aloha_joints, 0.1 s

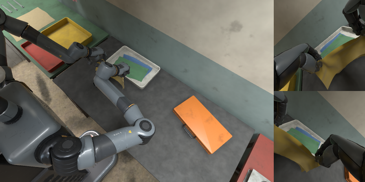R joints 61 39 -71 115 26 -87 87, 559 16 160, 10 0 -100, 100 1 10, 0, tips 17 33 123, 23 46 123, 6 42 122, -14 43 57. L joints -61 142 39 126 34 -38 109, 542 194 161, 9 0 -100, -100 0 -9, 0, tips 19 -47 119, 25 -60 125, 6 -54 123, -14 -43 56. Torso joints 659. Base. Camera 194 -430 977, 36 32 -88, 67 -74 0
[-1.060, 2.471, 0.682, 2.200, 0.588, -0.669, 1.895, 0.00, 0.019, -0.047, 0.119, 0.025, -0.060, 0.125, 0.006, -0.054, 0.123, -0.014, -0.043, 0.056, 1.061, 0.683, -1.246, 2.006, 0.461, -1.510, 1.511, 0.00, 0.017, 0.033, 0.123, 0.023, 0.046, 0.123, 0.006, 0.042, 0.122, -0.014, 0.043, 0.057, 0.659, 0.000, 0.000, 0.000]

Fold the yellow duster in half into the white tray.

[-1.012, 2.423, 0.605, 2.216, 0.556, -0.632, 1.884, 0.00, 0.021, -0.066, 0.109, 0.024, -0.043, 0.118, 0.006, -0.043, 0.117, -0.013, -0.042, 0.056, 1.081, 0.626, -1.259, 1.981, 0.455, -1.537, 1.531, 0.00, 0.020, 0.063, 0.110, 0.022, 0.031, 0.116, 0.006, 0.033, 0.116, -0.013, 0.042, 0.057, 0.660, 0.000, 0.000, 0.000]
